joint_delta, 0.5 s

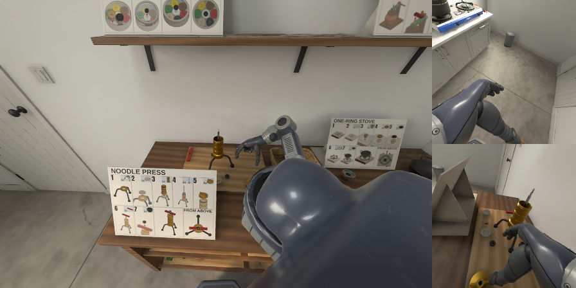R joints 98 53 -50 72 83 -101 -44, 319 -528 169, -8 33 -94, 97 25 1, 87, tips 15 -4 124, 23 98 125, 6 98 125, -10 40 66, -21 39 60. L joints 99 85 -41 110 81 -106 107, 366 458 433, 61 -37 -70, -10 -91 40, 96, tips 15 12 123, 21 -106 124, 4 -106 125, -13 -107 122, -28 -104 102. Torso joints 597. Base. Head -47 40. Camera 90 -62 688, 52 -56 -64, -73 -69 0

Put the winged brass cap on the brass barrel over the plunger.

R573431444532439480228499t500500500i500499500m500500500r499499499l500500500 B500500500 E500500
